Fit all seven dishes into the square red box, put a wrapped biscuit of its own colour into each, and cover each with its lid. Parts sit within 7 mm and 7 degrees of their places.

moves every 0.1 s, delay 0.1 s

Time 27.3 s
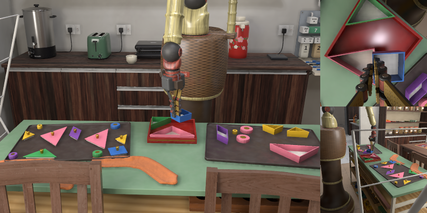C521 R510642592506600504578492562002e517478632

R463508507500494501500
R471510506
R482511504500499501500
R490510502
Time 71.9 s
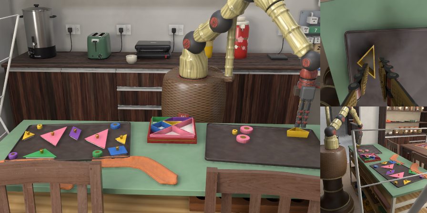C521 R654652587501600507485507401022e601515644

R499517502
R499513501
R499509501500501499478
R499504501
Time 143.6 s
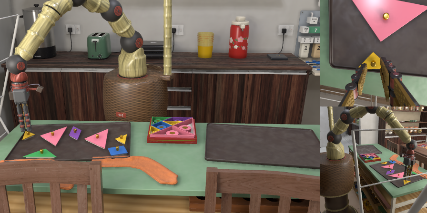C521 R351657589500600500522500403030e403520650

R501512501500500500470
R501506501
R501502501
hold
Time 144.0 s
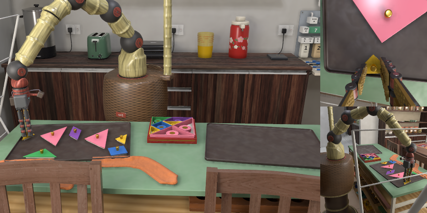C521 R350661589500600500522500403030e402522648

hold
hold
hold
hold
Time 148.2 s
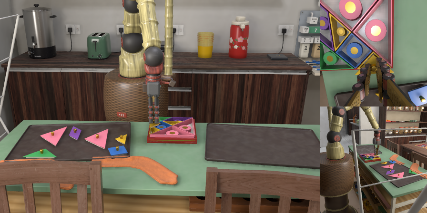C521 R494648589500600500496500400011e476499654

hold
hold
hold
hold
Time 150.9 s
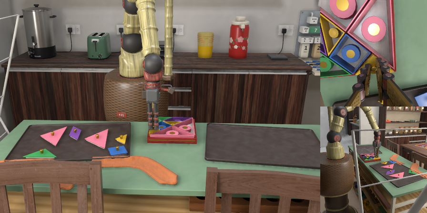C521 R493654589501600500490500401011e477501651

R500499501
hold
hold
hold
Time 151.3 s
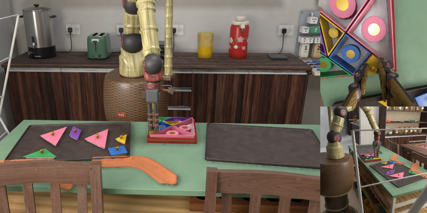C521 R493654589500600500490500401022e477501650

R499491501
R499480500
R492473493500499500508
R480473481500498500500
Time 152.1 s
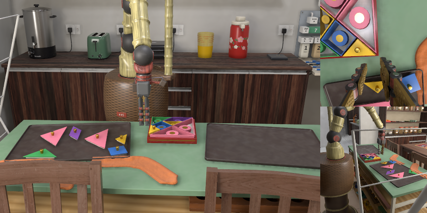C521 R479643574501600500497500400030e468501647

R461500463500494501500
R466502467499495501500
R471504473499496501500
R477507479499497501500
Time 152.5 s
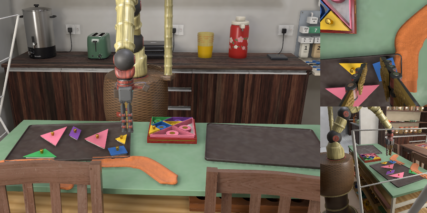C521 R464644558500600500505500400030e461508638

R484508485499498500500
R491509491
R496507497
hold
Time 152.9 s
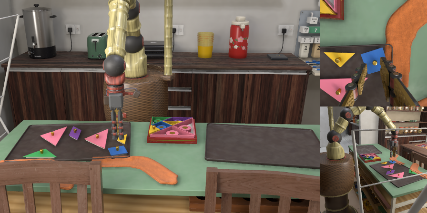C521 R458648552501600500507500400030e459512634

hold
hold
hold
R497508500
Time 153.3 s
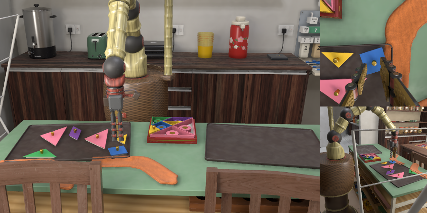C521 R458648552500600500507500400030e459512634

R495516500
R495522500
R497521500
R499517502
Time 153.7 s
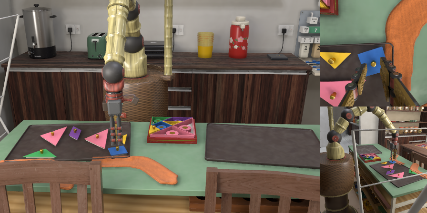C521 R456656551500600500507500400030e458517630

R500512502500500500470
R500505502
R499502502
R499499501
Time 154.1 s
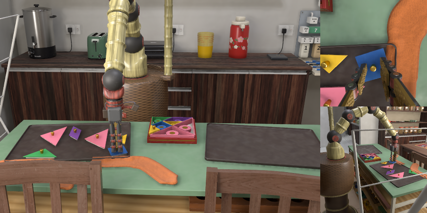C521 R456661552500600500507500400030e458519629

hold
hold
hold
hold
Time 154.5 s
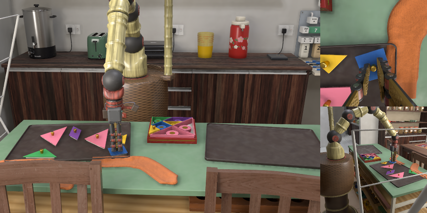C521 R456661552500600500507500400013e458519629

hold
R500486501
R501473503
R507459509499498500500
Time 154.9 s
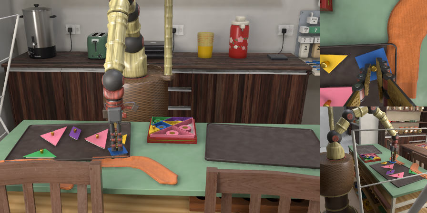C521 R456658552500600500507500400011e458516631

R515456520500495500500
R526461530500492500500
R535473540501490500500
R540484545501488500500
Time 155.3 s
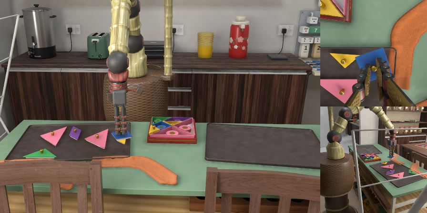C521 R462643558500600499513499401011e461506640

R541490546501488500500
R541495547501488500500
R541499548501489499500
R539501545501489499500
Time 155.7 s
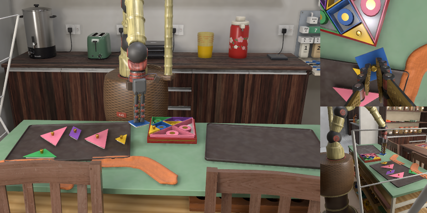C521 R481639580499600499532499405011e471496656

R537503543501490499500
R533506538501492499500
R528509532500495499500
R520513524500497499500
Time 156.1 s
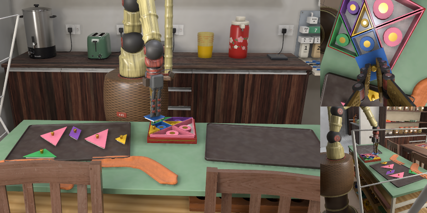C521 R496641596500600499544500410011e477493663

R513516516
R506516508
R501512503
R499505501500500500500
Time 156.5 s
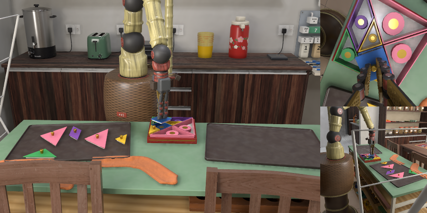C521 R501648601500600500545500411011e480496661

hold
hold
hold
hold
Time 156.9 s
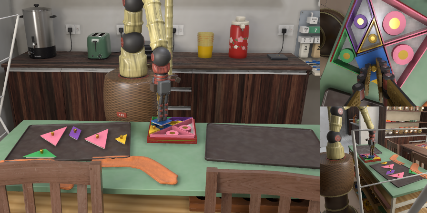C521 R501649602500600500545500411011e480496661

R501502501500502500500
R501506502500503500500
R500507502
R498506501500501499500
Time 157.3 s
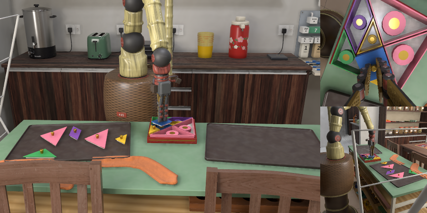C521 R502651602500600500543500410011e481497659

R498505500
R499505501
hold
hold
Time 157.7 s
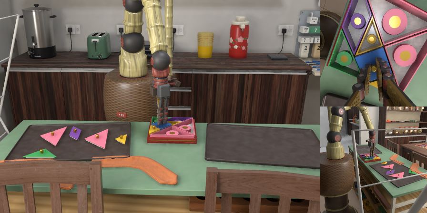C521 R501654602501600500542500409011e481499658

hold
R499499501500500500511
hold
hold
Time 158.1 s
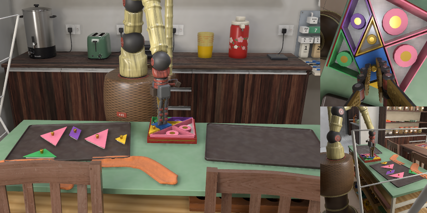C521 R501654602500600500542500409011e481499657

hold
Re504498494
hold
R500496501
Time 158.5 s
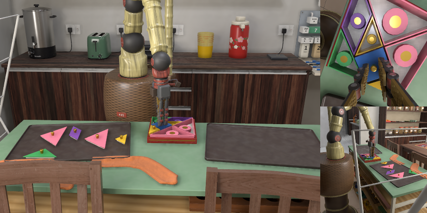C521 R501654601500600500542500409022e481498657

R499486501
R495476500500500500508
R481473493
R466477486
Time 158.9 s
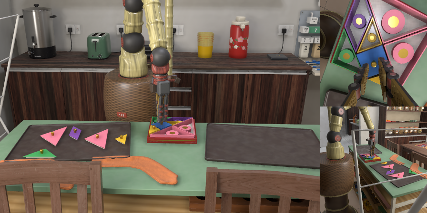C521 R498647600500600500542500409022e478494661

R452484478500500500500
R445490475
R442495474
R441497475
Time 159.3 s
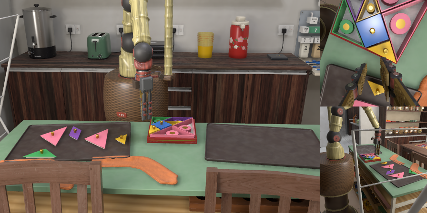C521 R477643590501600501542500409030e467494658

R441498474
R441498474
R441499474
R440499474
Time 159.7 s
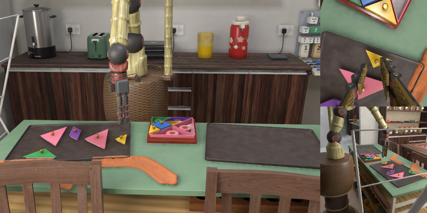C521 R453642579501600501542500409030e456498652

R440499474
R440499474
R441499474
R441499474499500501500
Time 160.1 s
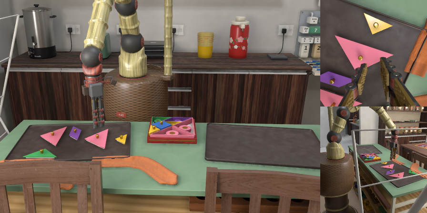C521 R428642567501600501542500409030e444504645

R441499474
R441500475
R443500475
R446501476
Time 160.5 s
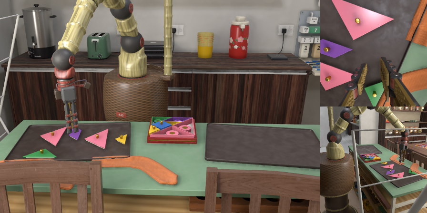C521 R404643556501600501543500409030e432513638

R451502478
R458504482
R466507486
R474508489
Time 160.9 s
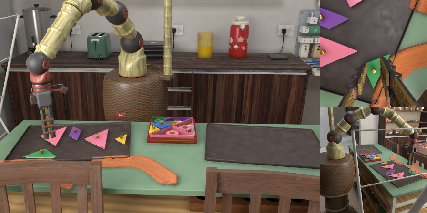C521 R385645548501600501542500409030e422523632

R484509493
R492508497
R497504499
R499500501
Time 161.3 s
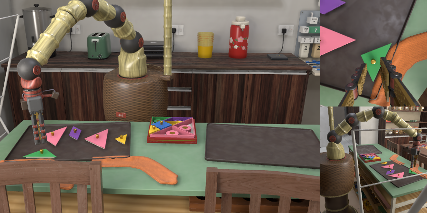C521 R381648546500600500543500409030e420528630

R500498501
hold
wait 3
R501498502
hold
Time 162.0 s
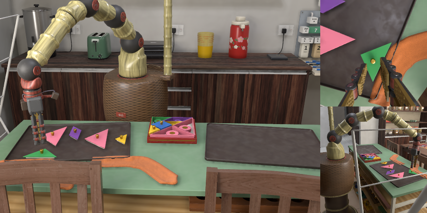C521 R381648546500600500542500409030e420528630

hold
hold
R499507501
R499516501
R499523502
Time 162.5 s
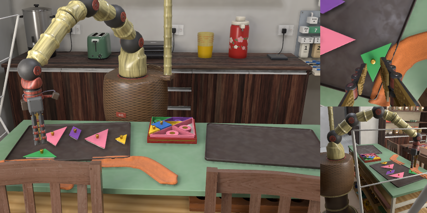C521 R381650546500600500542500409030e419530629

R499521502
R500517502
R500511501499500500470
R500506502
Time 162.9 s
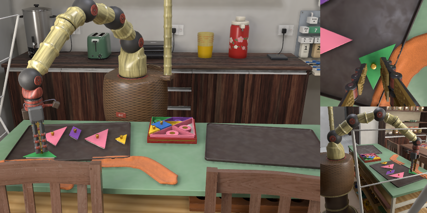C521 R380659546500600500542500409030e418534627

R500502502
hold
hold
hold
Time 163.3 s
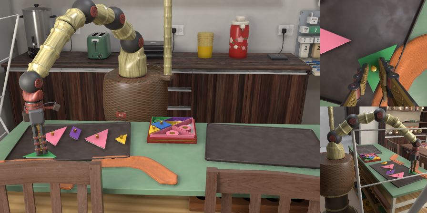C521 R380661546500600500542500409015e418535627

hold
hold
hold
R500486501
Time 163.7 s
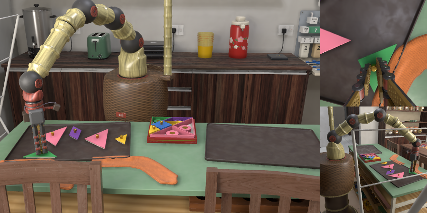C521 R380661546500600500542500409012e418535627

R502472502
R510458507500499500500
R522455516500497500500
R536461523500494500500
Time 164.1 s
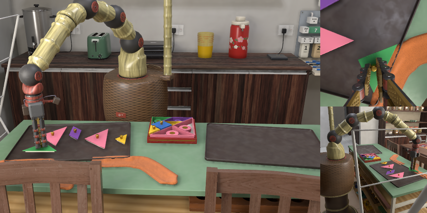C521 R383649548500600499543499410011e422523632

R547472530501492500500
R553485534501490500500
R554491534501489499500
R555496535501489499500
